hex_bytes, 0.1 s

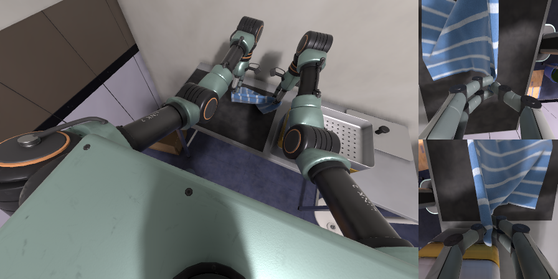R 300 489 444, -10 99 -4, 43 8 90, 0, tips 0 -5 145, 12 3 146, -12 4 147. L 123 488 515, -6 99 -11, -42 -12 -90, 0, tips 0 12 143, 12 1 145, -12 4 144. Base. Camera 1426, 0 89 45, 100 0 0

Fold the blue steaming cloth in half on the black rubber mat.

81A84E7A879E7D47E3FFF8008008008008008008008008008057B679E87E8027E6FFA800800800800800800800800800800800800
